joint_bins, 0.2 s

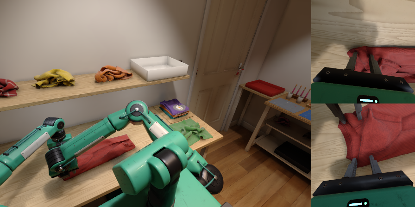R joints 120 -17 -111 82 -78 72 -79, 515 217 29, 37 -8 -93, -11 -99 4, 37. L joints 97 37 -92 84 102 -97 42, 642 215 29, -12 -3 -99, -10 -99 4, 34. Torso joints 396. Base. Camera -118 170 757, 70 -51 -51, -56 -83 7

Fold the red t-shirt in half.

128 126 124 128 129 124 129 78 125 128 127 128 126 130 128 80 129 128 128 128
